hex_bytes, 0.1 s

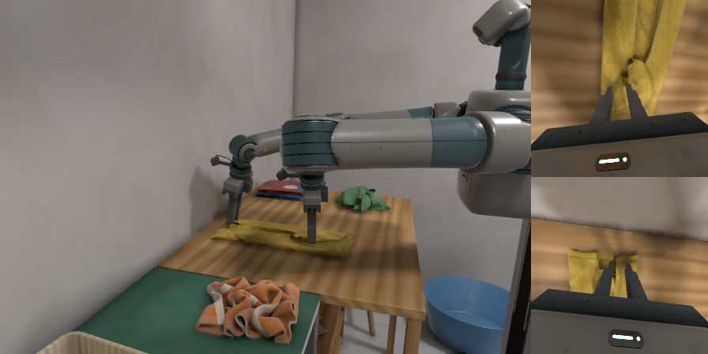R -103 461 1264, -15 96 23, 35 -16 92, 26. L 143 452 1104, 6 98 20, 8 -21 98, 30. Base. Camera 1254, 0 24 97, 100 -1 0

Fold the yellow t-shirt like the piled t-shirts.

7D882E79782A7DF8229AF7F87E97B98338047A79B8800800800
